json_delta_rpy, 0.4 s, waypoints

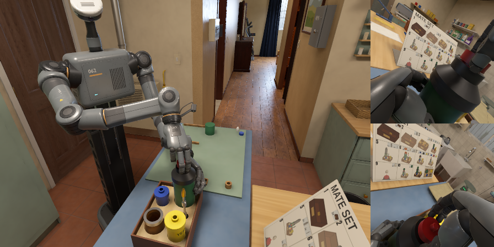R 682 -25 229, -1 -1 -100, 87 -49 -1, 50, tips 17 16 123, 27 81 124, 6 84 124, -13 41 59. L 682 -18 114, 32 -88 -34, -94 -34 1, 72, tips 16 -4 124, 28 -93 125, 6 -93 124, -14 -43 56. Base. Camera 1106 -380 663, -66 59 -46, 68 73 -4

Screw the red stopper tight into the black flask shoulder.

{"right": {"position": {"x": -1.6, "y": -2.5, "z": -1.1}, "rotation": {"roll": 0.8, "pitch": 0.2, "yaw": 50.7}, "grip": 0.59, "thumb": {"thumb_x": 0.0, "thumb_y": -6.0, "thumb_z": 0.0}, "index": {"index_x": 0.5, "index_y": 1.0, "index_z": 0.0}, "middle": {"middle_x": 0.0, "middle_y": -0.6, "middle_z": 0.0}, "ring": {"ring_x": 0.1, "ring_y": -0.8, "ring_z": 7.3}}, "left": {"position": {"x": 0.4, "y": 0.3, "z": -1.1}, "rotation": {"roll": 0.1, "pitch": -0.1, "yaw": 0.0}, "grip": 0.59, "thumb": {"thumb_x": -0.4, "thumb_y": -14.7, "thumb_z": -0.3}, "index": {"index_x": 2.0, "index_y": 7.0, "index_z": 0.9}, "middle": {"middle_x": -1.0, "middle_y": 6.5, "middle_z": -0.2}, "ring": {"ring_x": 0.1, "ring_y": 0.0, "ring_z": -0.1}}}
